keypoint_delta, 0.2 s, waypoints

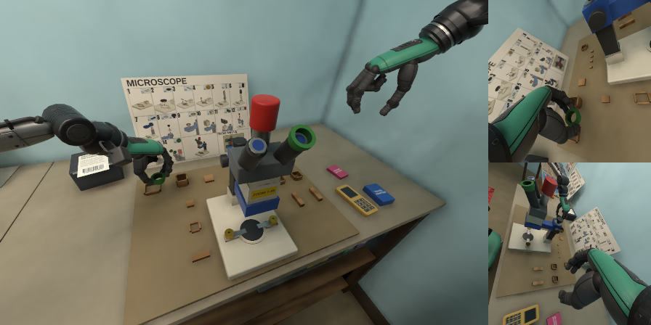R 291 139 404, 0 100 1, -98 0 22, 43, tips 15 18 124, 23 76 125, 6 76 125, -10 40 66, -22 39 60. L -216 341 373, -3 100 7, -57 4 -82, 28, tips 15 -25 124, 24 -69 125, 6 -68 125, -10 -40 60, -21 -40 55. Base. Head -14 26. Camera 443, 3 60 80, 100 -5 0

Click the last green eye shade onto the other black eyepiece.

R500500500496501501505501499t500499500i500500500m500501500r500500500l501500500 L522443503498497534487496504t501487497i499506499m500508497r500499497l500499498 B500500500 E500500
